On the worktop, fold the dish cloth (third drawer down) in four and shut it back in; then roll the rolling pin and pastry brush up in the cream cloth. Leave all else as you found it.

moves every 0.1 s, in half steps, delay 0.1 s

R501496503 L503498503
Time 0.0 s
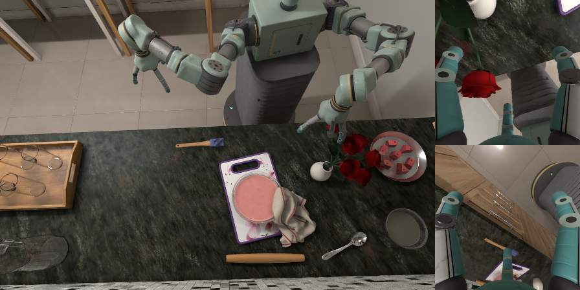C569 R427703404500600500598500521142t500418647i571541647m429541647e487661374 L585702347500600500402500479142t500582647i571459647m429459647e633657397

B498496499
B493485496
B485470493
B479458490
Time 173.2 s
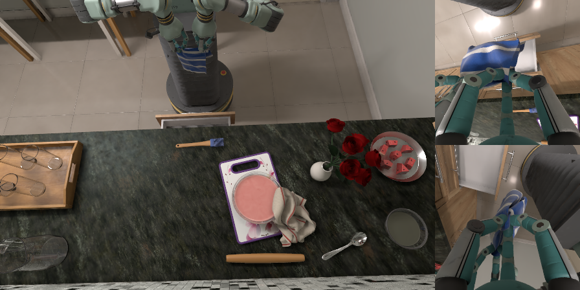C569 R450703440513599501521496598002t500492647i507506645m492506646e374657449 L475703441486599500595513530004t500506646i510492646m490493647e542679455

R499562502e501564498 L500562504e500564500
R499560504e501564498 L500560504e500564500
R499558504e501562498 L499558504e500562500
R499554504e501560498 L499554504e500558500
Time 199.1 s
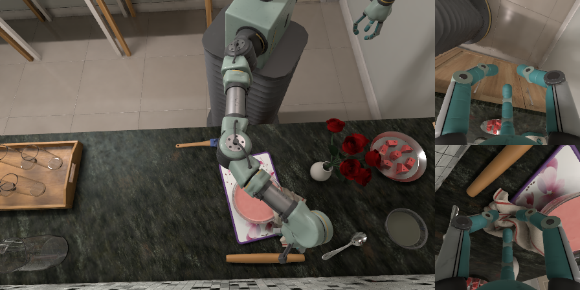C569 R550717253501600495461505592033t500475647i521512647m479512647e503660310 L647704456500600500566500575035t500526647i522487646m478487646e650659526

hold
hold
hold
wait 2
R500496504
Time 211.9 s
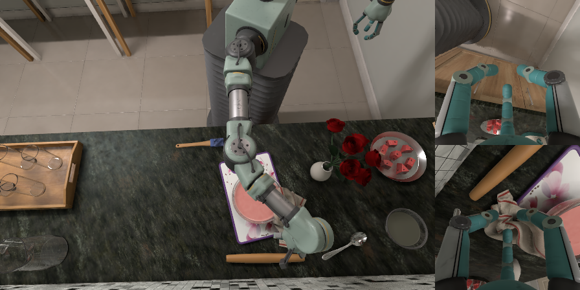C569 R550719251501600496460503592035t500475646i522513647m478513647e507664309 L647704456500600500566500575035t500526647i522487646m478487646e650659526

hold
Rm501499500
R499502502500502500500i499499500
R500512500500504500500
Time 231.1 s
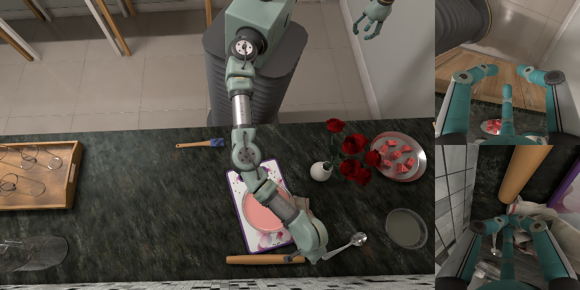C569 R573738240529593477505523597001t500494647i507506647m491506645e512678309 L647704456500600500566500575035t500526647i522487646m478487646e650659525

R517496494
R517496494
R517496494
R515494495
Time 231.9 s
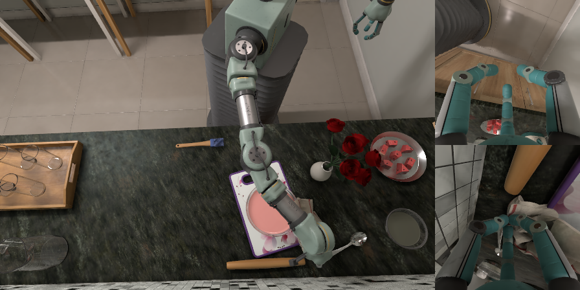C569 R577738237529593477505523597001t500494647i507506647m491506645e520678310 L647704456500600500566500575035t500526647i522487646m478487646e650659525

R517496496
R517496496
R516496493
R515496495
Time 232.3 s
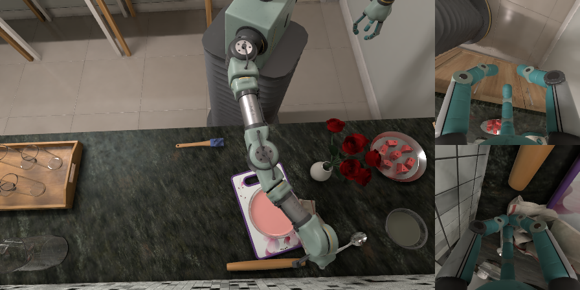C569 R579738236529593477505523597001t500494647i507506647m491506645e526678310 L647704456500600500566500575035t500526647i522487646m478487646e650659525

R515496495
hold
R510494502
hold
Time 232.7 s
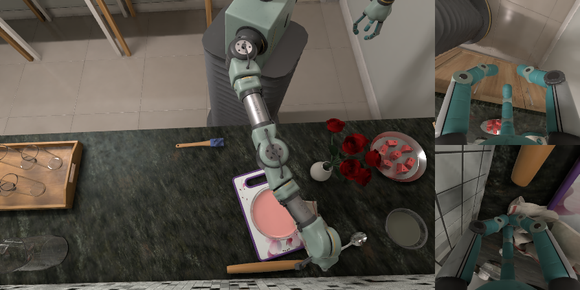C569 R581738235529593477505523597001t500494647i507506647m491506645e533678312 L647704456500600500566500575035t500526647i522487646m478487646e650659525

hold
hold
hold
hold
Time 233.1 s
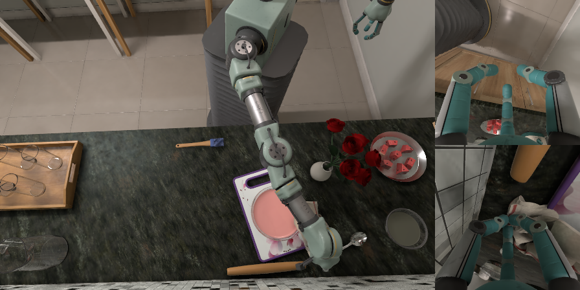C569 R582738234529593477505523597001t500494647i507506647m491506645e535678312 L647704456500600500566500575035t500526647i522487646m478487646e650659526

R500496506
R497494507
R491494512
R486494518
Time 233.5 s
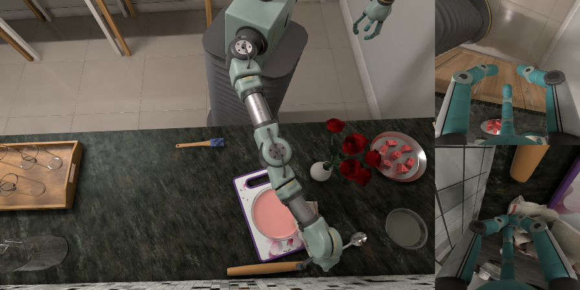C569 R582738235529593477505523597001t500494647i507506647m491506645e534678312 L647704456500600500566500575035t500526647i522487646m478487646e650659526

R480494522
R478494523
R481494520
R485494516t500525482i469480472
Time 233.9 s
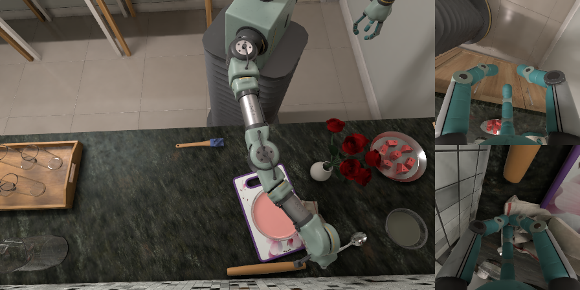C569 R580738237529593476505523597001t500494647i507506647m491506645e524678310 L647704456500600500566500575035t500526647i522487646m478487646e650659526

Rt500516489i478486482m519489486
R494496509t500496497i498497495m501499497
Rt500482499i513506499m488506501
Rt500481500i516508500m486508502
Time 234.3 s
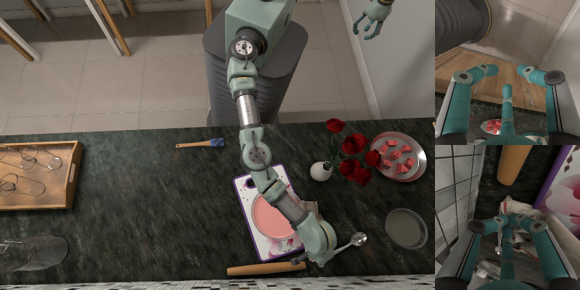C569 R578737238529593476505523597002t500492646i507505646m491505644e519678309 L647704456500600500566500575035t500526647i522487646m478487646e650659526

Rt500483501i517509501m486509503
Rt500494501i508504501m494504502
Rt500500501
R499494504t500502500i501501501
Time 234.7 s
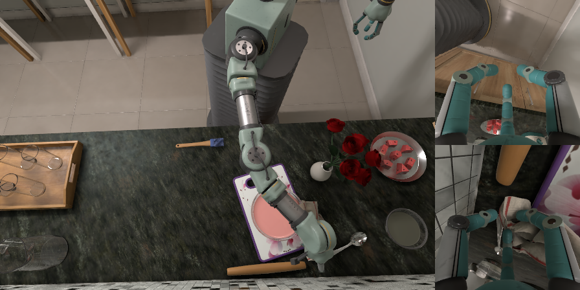C569 R578738238529593476505523597037t500472646i522512646m477513646e519678309 L647704456500600500566500575035t500526647i522487646m478487646e650659526

R498490506502500501500i501501501m501500500
R497480507503500503500i501501501
R494464510505500509500
R490446513507500514500
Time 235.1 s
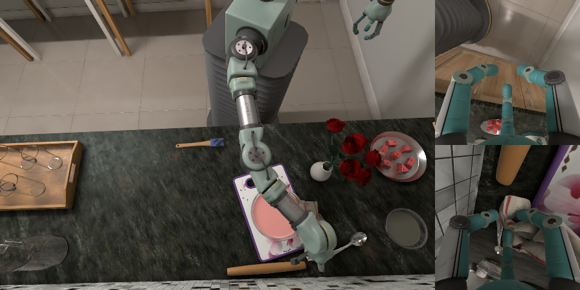C569 R578737238529593477505522597036t500474646i523513647m477513647e519678309 L647704456500600500566500575035t500526647i522487646m478487646e650659526

R486428518510500517500
R484414524512500520500i499500500
R476404533513500520500
R471396546513500520500
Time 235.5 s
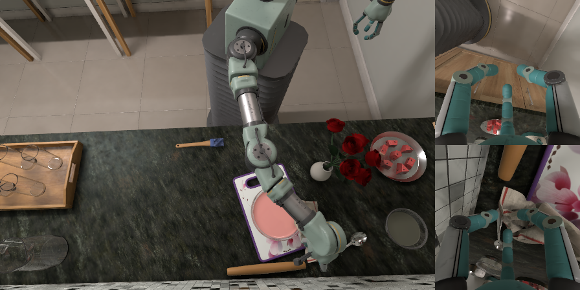C569 R576728240521596482503518598036t500474646i523513647m478513647e523672310 L647704456500600500566500575035t500526647i522487646m478487646e650659526

R460390562512502520500
R453390574512502518500t500495500i504502500m496502500 L497498501
R450396588511500515500t500490500i508504500m492504500 L492496499
R451410601510498513500i508504500 L486494492500502500500
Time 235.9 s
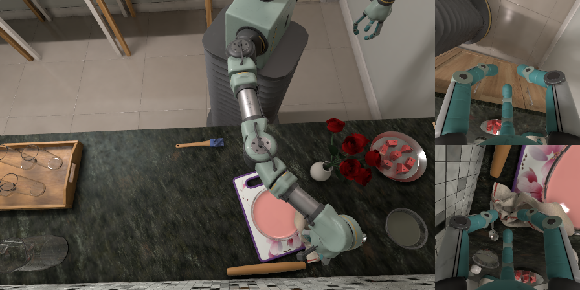C569 R571712248511599488502512599037t500473646i523514647m477514647e519662310 L647704456500600500566500575035t500526647i522487646m478487646e650659526

R454432622508494512500m495503500 L472490483500504500500
R458454638507492509500 L462486472500508500500
R460474654508488507500 L452482464500510500500
R460486665509488506500 L443478458500510500500
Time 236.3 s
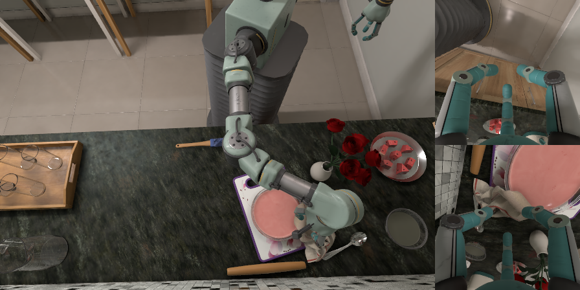C569 R564700265505600492499508600054t500465646i530517647m470517647e505657310 L644703454500600500567500574035t500526647i522487646m478487646e651659523

R462494672507486505500 L440478455500510500500
R463496675507486505500 L439478454500510500500
R465498675507486505500 L439478454500510500500
R464498673507486505500 L440478457499510502500
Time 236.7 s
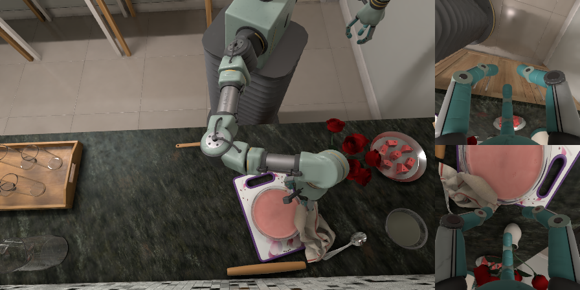C569 R558699290503600495492505600055t500465646i531518647m470518647e491659312 L635700447501600500571499570035t500526647i522487646m478487646e654656513

R466498661507486503500 L443480460499510502500
R469498643506488502500 L450482463499510502500
R477498611506490502500 L462486472
R483498580 L473488481
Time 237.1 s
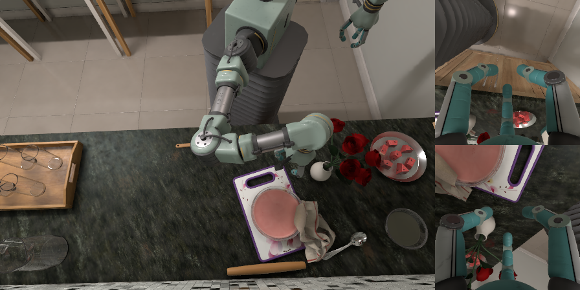C569 R553699315501600498485502599055t500465646i531518647m470518647e485661313 L626697440500600500575500566035t500526647i522487646m478487646e655654502

R490498546 L484492491500502500500
R497496525
hold
hold
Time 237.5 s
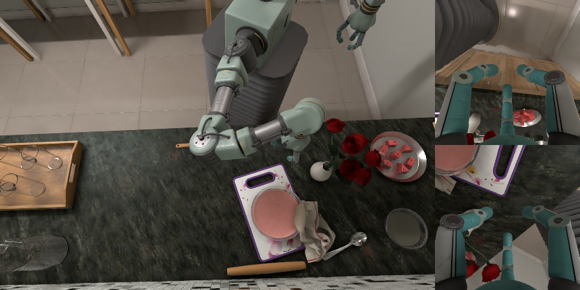C569 R551699324500600499483501598055t500465646i531518647m470518647e485662313 L623696437500600500576500565035t500526647i522487646m478487646e655653497

hold
hold
hold
hold
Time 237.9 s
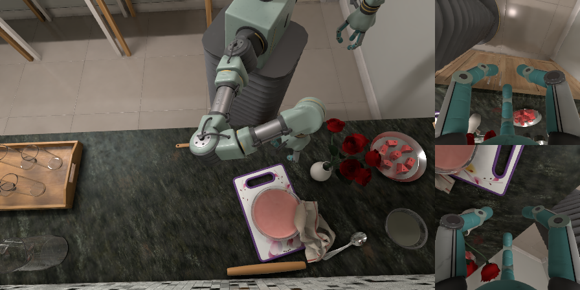C569 R551699325500600500483500598055t500465646i531518647m470518647e485661313 L623696437500600500576500565035t500526647i522487646m478487646e655653497

R499498502
L500500504
R497498501
R497498501
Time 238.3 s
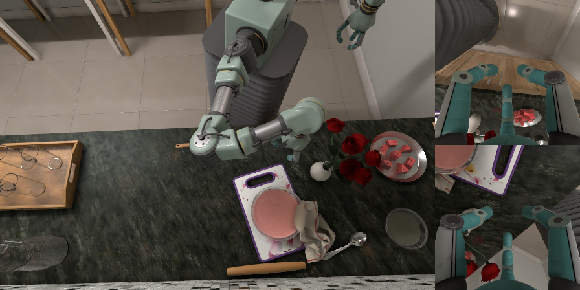C569 R551699325500600500483500598055t500465646i531518647m470518647e485661313 L623696437500600500576500565035t500526647i522487646m478487646e655653497

L499498504
hold
hold
B500500497
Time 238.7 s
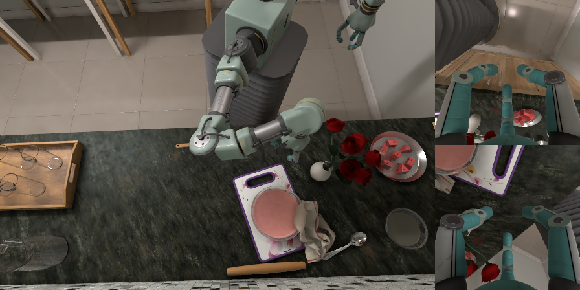C569 R551699324500600500483500598055t500465646i531518647m470518647e484662313 L623696437500600500576500565035t500526647i522487646m478487646e655654497

B499499487
B498497472
B496496456
B495495444
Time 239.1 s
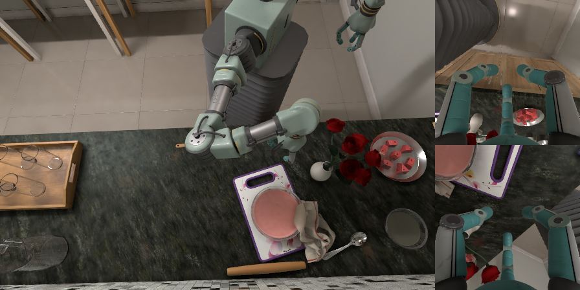C569 R546699324500600500486500599055t500465646i531518647m470518647e479662315 L622696434500600500578500562035t500526647i522487646m478487646e656654492

R496498500 B494494434
B494493427
B494493424
B494493424
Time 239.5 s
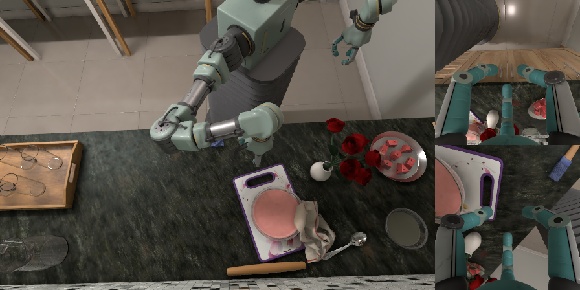C569 R519699322500600500504500600055t500465646i531518647m470518647e452662325 L613696416500600500588500547035t500526647i522487646m478487646e658654468

B494493427
B495494434
B495495444
B496496456
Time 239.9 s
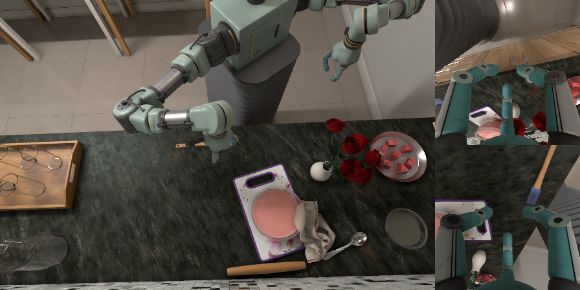C569 R488699326500600500525500597055t500465646i531518647m470518647e424662343 L601696398500600500596500528035t500526647i522487646m478487646e655654440

B497497470
B499499485
B500499491
B500498483
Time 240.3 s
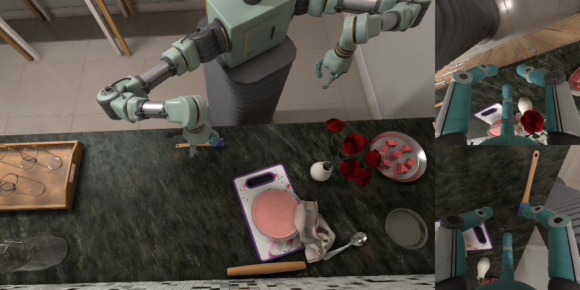C569 R475699330500600500534500594055t500465646i531518647m470518647e412662353 L593696392500600500598500518035t500526647i522487646m478487646e651654428

B500496468
B499495452
B499493441
B498491432
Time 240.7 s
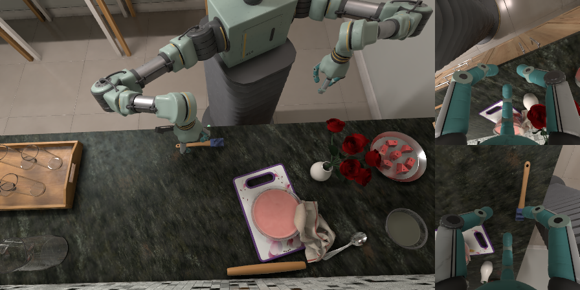C569 R465699333500600500542500591055t500465646i531518647m470518647e403662362 L588696385500600500599500510035t500526647i522487646m478487646e648654417

B498490426
B498491423
B498491425
B498492430
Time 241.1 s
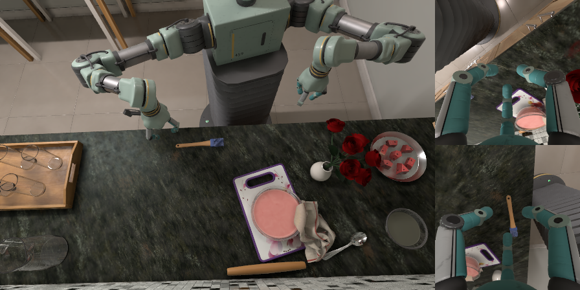C569 R437699346500600500559500581055t500465646i531518647m470518647e384662387 L568696372500600500599500489035t500526647i522487646m478487646e634654390

B498492437
B498494447
B499495461
B500497477
